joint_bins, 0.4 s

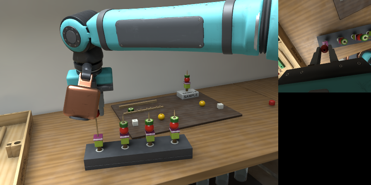R joints -60 7 84 -10 82 -124, 442 583 161, 21 2 -98, 7 -100 0, 25. Base. Camera -182 475 419, 95 -3 -32, -4 -100 -5

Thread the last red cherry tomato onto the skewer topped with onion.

128 127 141 128 115 130 54 128 128 128
